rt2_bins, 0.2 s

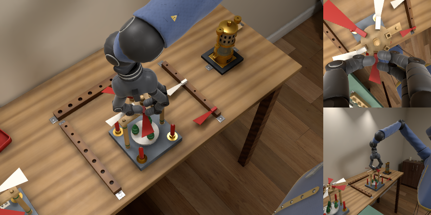R 599 94 1079, -9 -13 -99, -65 -75 16, 3, tips 0 -16 159, 15 10 160, -15 10 161. Base. Camera 192 506 1972, 35 -42 -84, -76 -64 0

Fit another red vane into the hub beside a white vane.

0 128 128 127 128 128 128 255 128 128 128 128 128 128 128 128 128 128 128 128
